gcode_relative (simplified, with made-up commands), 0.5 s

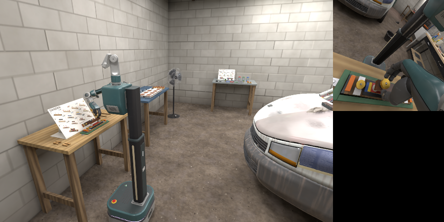R 452 -212 114, -1 1 -100, -96 29 1, 29, tips 15 24 124, 24 69 126, 6 69 125, -10 40 66, -21 39 59. Base. Camera -759 1225 768, 29 -90 -33, -95 -30 0

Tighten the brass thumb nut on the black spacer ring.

G91 G1 X0.4 Y-0.5 Z0.0 A0.1 B0.0 C4.3 S28.7
M100 (index) 0.0 -1.4 0.0
